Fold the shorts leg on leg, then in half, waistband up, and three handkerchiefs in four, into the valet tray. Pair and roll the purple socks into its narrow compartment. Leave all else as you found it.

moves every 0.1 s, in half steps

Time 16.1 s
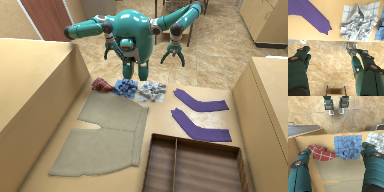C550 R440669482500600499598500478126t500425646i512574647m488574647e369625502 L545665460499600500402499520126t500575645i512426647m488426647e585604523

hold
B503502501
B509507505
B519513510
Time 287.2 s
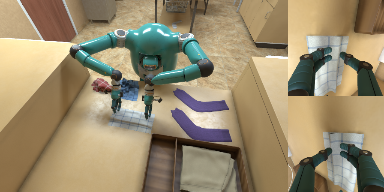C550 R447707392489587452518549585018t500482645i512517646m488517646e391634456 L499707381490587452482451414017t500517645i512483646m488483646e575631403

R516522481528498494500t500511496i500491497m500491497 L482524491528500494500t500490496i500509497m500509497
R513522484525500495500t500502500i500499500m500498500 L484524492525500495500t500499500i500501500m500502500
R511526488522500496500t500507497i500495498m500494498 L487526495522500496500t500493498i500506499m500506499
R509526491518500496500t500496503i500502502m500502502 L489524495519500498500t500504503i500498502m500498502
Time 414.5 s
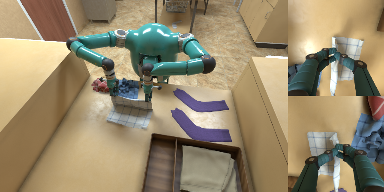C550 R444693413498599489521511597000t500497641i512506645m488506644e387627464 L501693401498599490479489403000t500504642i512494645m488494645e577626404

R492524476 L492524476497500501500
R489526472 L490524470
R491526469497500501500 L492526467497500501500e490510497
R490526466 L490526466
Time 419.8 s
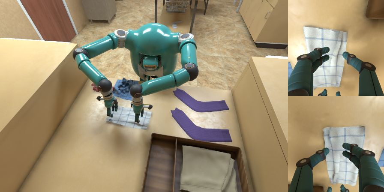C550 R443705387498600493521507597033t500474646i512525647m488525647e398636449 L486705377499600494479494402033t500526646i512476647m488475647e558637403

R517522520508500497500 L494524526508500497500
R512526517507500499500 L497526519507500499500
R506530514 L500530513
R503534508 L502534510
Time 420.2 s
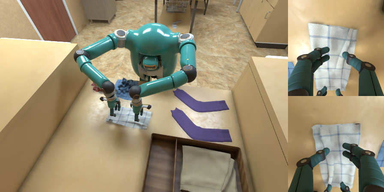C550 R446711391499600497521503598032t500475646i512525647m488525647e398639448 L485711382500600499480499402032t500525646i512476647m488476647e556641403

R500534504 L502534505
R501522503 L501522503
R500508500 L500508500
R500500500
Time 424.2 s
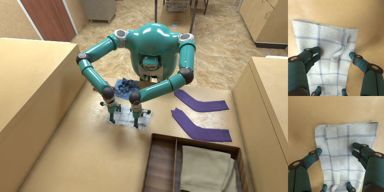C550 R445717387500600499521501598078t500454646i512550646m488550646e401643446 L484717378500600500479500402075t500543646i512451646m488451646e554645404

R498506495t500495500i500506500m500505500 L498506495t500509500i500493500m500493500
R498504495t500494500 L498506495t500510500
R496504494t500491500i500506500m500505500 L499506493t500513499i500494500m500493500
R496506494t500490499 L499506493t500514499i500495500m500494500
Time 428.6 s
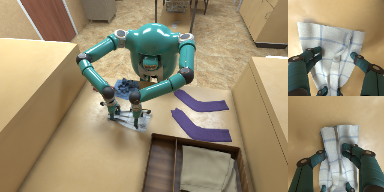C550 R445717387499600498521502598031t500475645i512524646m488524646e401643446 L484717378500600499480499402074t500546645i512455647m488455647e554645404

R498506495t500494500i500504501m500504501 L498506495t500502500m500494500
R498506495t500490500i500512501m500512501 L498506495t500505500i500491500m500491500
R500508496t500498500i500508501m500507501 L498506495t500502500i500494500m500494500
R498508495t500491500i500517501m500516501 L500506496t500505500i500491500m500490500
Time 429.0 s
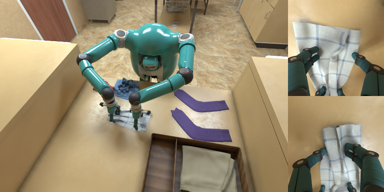C550 R445717385499600498521502598047t500466646i512531646m488531646e401644445 L484717376500600499480499402085t500550645i512448647m488448647e553645404

R498508495t500498500i500511501m500511501 L500506496t500503500i500494500m500494500
R500508496t500491500i500519500m500519500 L498506495t500506500i500491499m500491499
R499508497t500497500i500512500m500512500 L498506495t500503500i500495499
R499508497t500490500i500519499m500519499 L498506495t500506500i500493499m500492499
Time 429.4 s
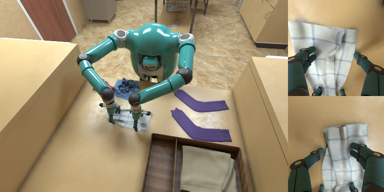C550 R444717384499600498521502598069t500459646i512546646m488546646e402644445 L484717375500600500480500402098t500555645i512440646m488440646e552645404

R500508496t500495500i500512499m500512499 L498504495t500503500i500496500m500495500
R500508496t500488500i500517498m500517498 L498504495t500506500i500494500m500493500
R498506495t500492500i500510499m500510499 L498504495t500504500i500497500m500496500
R498506495t500487500i500515498m500515498 L498506495t500505500i500496500m500495500
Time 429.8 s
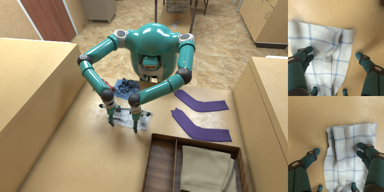C550 R444717383499600499521501598097t500448646i512562645m488563645e403644444 L483717374500600500480500402110t500561646i512434646m488433646e551645404

R498504495t500487500i500516498m500515498 Lm500498500
L499504497i500499501
Rt500492499i500503500 Lt500501500i500501501m500501501
Ri500491503m500492503 Li500503501m500503501
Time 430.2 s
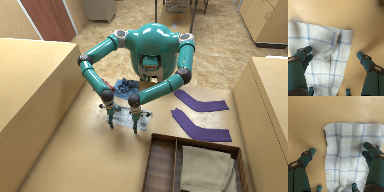C550 R444717383499600498521502598122t500436646i512575643m488576643e403644444 L483717374500600500480500402115t500564645i512432646m488431646e551646404

Ri500488503m500488503 L500506500i500504501m500504501
Rt500500499i500488503m500488503 Li500505501m500505501
Rt500501500i500490502m500490502 Li500505501m500505501
Ri500491502m500492502 L498506499i500506501m500506501
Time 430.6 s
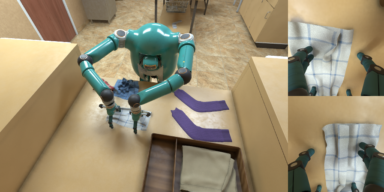C550 R444717383499600499521501598113t500435645i512565646m488565646e403644444 L483717374500600500480500402113t500564645i512433646m488433646e551646404

Rt500501501m500493502 Li500506501m500506501
Ri500493502 Li500506501m500506501
Rm500495501 Li500506501
R499504497t500499500i500496501m500496501 L499504497t500501500i500505502
R499488497500504500500t500499500 L499488497498504499500
R499466497500508500500t500502500 L498466499498508499500t500499500i500505501m500504501
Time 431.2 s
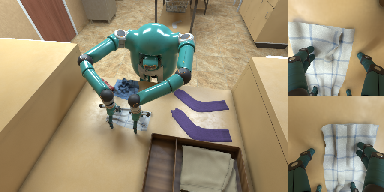C550 R444716383499600500522500598108t500435646i512561647m488561647e403644444 L483716374500600500479500402109t500565646i512438647m488438647e550645404

R499460497500514500500t500502500i500501500m500501500 L497462501499514502500t500497501i500502500m500503501
R498474499500518500500t500503500i500500499m500500499 L502476501500520500500t500499500i500499499m500501500
R496490500500522500500t500503501i500499500m500499500 L504490500500522500500t500497501i500500499m500502500
R494490499500524500500t500501500i500500499m500500499 L502490496500522500500t500490501i500506501m500507501
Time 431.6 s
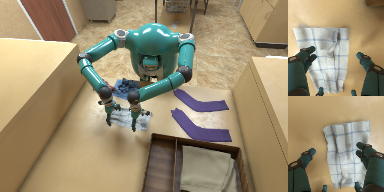C550 R444710382499600500532501595105t500438646i512560647m488560647e403641444 L483711374500600500468500405105t500563646i512440647m488441647e551642404

R494490499500524500500t500503500i500498500m500498500 L503490495500524500500t500496500i500503500m500502500
R494490499500524500500t500511501i500492501m500492501 L504490496500526500500t500494500i500505500m500504500
R494492499500526500500t500504499i500496500m500496500 L506492496500526500500t500503499i500499499m500498499
R492494498500526500500t500502499i500496500m500496500 L507494495500526500500t500501500i500500499m500500499
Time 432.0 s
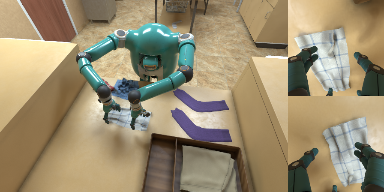C550 R442708382499600499551501586092t500445647i512554647m488555647e402640445 L484708373500600499449499414094t500556646i512445647m488445647e552641404

R490494497501526498500t500499499i500498499m500498499 L508494493501526498500t500492500i500506500m500506500
R489494499501528498500t500501500i500496500m500496500 L508494493501526498500t500495499i500505500m500504500
R491496500500528500500t500503500e496490503 L507496495500528500500i500505500m500504500
R491498500500526500500t500504500i500495500m500495500 L510498494500528500500t500499500i500504500m500504500
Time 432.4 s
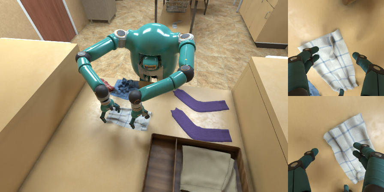C550 R440707382500600500567500574089t500445646i512551647m488552647e401639445 L486707371500600500433500426086t500552646i512449647m488448647e553640404

R490498497500526500500t500504500 L511498492500528500500t500499500i500504500
R489500499500528500500t500504500i500495500m500496500 L508498493500528500500t500498500i500505500m500504500
R489500499500530500500t500503500i500496500m500496500 L507500495500528500500t500497500i500504500m500504500
R491500500500528500500t500503500i500495500m500495500 L507500495500528500500t500496500i500505500m500504500
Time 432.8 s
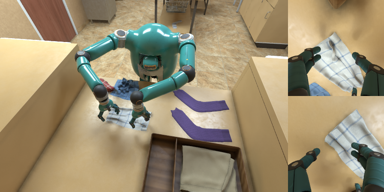C550 R438706382500600499581500558079t500450646i512546647m488547647e400639446 L488706370500600500419500442080t500551646i512454647m488453647e555640403

R492500498502528501500t500503500i500496500m500495500 L507500495500528500500t500496500i500504500m500504500
R492502498502528501500t500506500i500495500m500495500 L507502495500528500500t500494500i500505500m500504500
R492502498500528500500t500504500i500496500m500496500 L507502495500528500500t500497500i500504500m500505500
R491502500500528500500t500505500i500495500m500495500 L507502495500528500500t500495500i500505500m500505500
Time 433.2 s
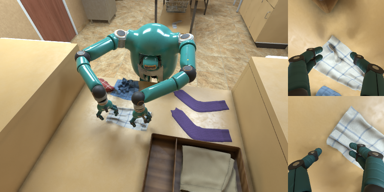C550 R436706381500600500592500540069t500455646i512541647m488541647e400639446 L489707369500600500408500460069t500545646i512459647m488458647e556641403

R494500499500528500500t500504500i500496500m500496500 L505502494500526500500t500496500i500504500m500505500
R494500499500528500500t500505500i500495500m500495500 L504502496501526498500t500496500i500505500m500505500
R494502499500526500500t500505500i500496500m500496500 L506502496501526498500t500495500i500504500m500505500
R492504498500526500500t500505500i500495500m500495500e499494502 L506502496500526500500t500495500i500505500m500505500
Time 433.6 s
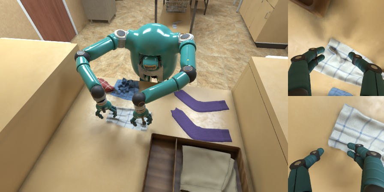C550 R435706381500600500598500520059t500460646i512536647m488536647e400639447 L491707368500600500402500479059t500540646i512464647m488463647e556641403

R494504499500526500500t500505500m500496500 L506504496500526500500t500495500i500504500m500505500
R494502499500524500500t500505500i500495500m500495500 L504504496500526500500t500495500i500505500m500505500
R494504499500524500500t500505500 L504504496500526500500t500495500
R495504497500524500500t500503500i500498500 L504504496500524500500t500498500i500502500
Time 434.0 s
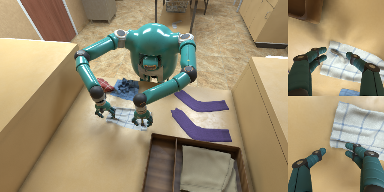C550 R433707381500600500600500502048t500466646i512531647m488531647e399639447 L492707367500600500400500499048t500534646i512469647m488469647e557642403

R495506497500524500500t500510498i500492498m500492498 L504504496500522500500t500491498i500507498m500508498
R496506500500522500500t500505500i500495500m500495500 L504506496500522500500t500494500i500505500m500505500
R496504500500520500500t500501500i500499500m500499500 L504506497500522500500
R496504500500520500500t500506499i500495500m500495500 L504504497500520500500t500495500i500504500m500504500
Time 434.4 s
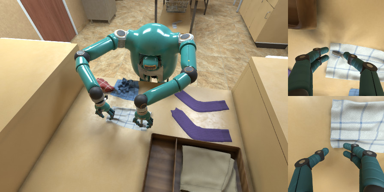C550 R432708381500600500599500485037t500472645i512526646m488526646e399639447 L493709366500600500401500515037t500528645i512474646m488474647e558642403

R496504498500514500500t500502500i500499500m500499500 L503502499500512500500t500499500i500501500m500501500
Rt500507499i500495499m500495499 Li500499500m500499500
Rt500498501i500502500m500502500
Lt500501500i500499500m500499500
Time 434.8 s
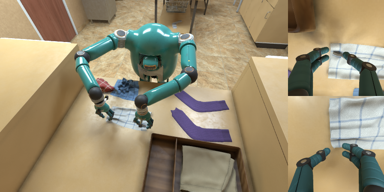C550 R431709380500600500598500479031t500476645i512524646m488524646e399639447 L493709366500600500402500521035t500526645i512474646m488474647e558642403

hold
R502506501 L501506498
R503512499499500497500 L500512496
R504518497 L500518496
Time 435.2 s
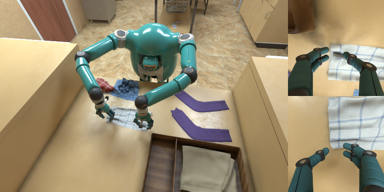C550 R432710380501600499598499479035t500473645i512526646m488526646e399640447 L493710365500600500402500520035t500527645i512474646m488474647e558643403

R504518497499500497500 L500520496498502499500
R504520497499500497500 L502520496
R504518497499500497500 L502520496
R504518497499500497500 L500518496
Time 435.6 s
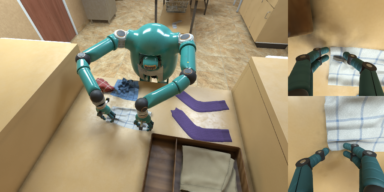C550 R433714380502600499598497479035t500473645i512526646m488526646e399643447 L493715364500600499402501521035t500527645i512474646m488474647e557645403

R503518499499500497500 L499516497
R501512498 L501510498
L501506498501498498500
hold
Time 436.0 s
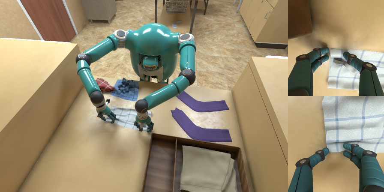C550 R433716380503600499598496479035t500473645i512526646m488526646e400644447 L493717364501600499402501521035t500527645i512474646m488474647e556647403

L499500502500500500500
hold
hold
hold
R500502500 L500502500
